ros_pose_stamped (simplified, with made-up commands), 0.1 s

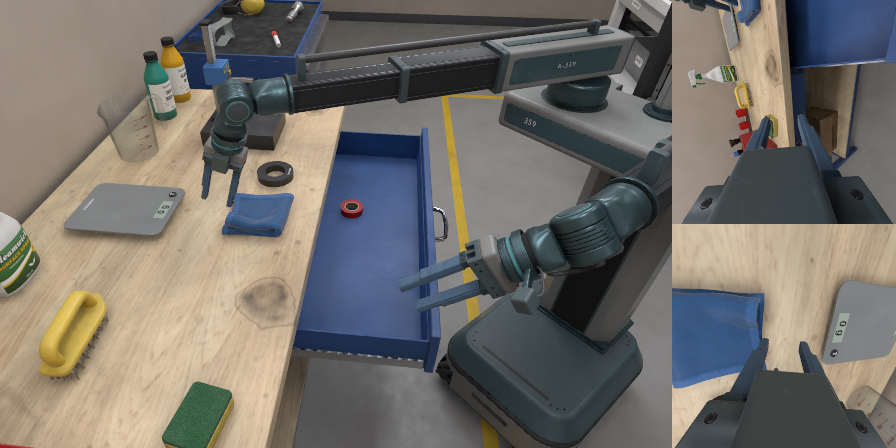R 846 -503 951, 21 -21 -95, 67 -68 30, 44. L 772 13 1040, 57 -58 -58, -41 41 -81, 40. Camera 1151 303 1568, -47 -60 -65, -78 62 0
right_pose: {position: {x: 0.8462, y: -0.5027, z: 0.9511}, orientation: {x: 0.915, y: 0.375, z: 0.058, w: 0.141}}
right_gripper: {position: 0.0445}
left_pose: {position: {x: 0.7721, y: 0.0127, z: 1.0398}, orientation: {x: -0.339, y: 0.823, z: -0.422, w: 0.173}}
left_gripper: {position: 0.0400}

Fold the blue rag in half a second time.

right_pose: {position: {x: 0.8448, y: -0.5010, z: 0.9700}, orientation: {x: 0.897, y: 0.368, z: 0.093, w: 0.229}}
left_pose: {position: {x: 0.7721, y: 0.0128, z: 1.0400}, orientation: {x: -0.339, y: 0.823, z: -0.422, w: 0.173}}
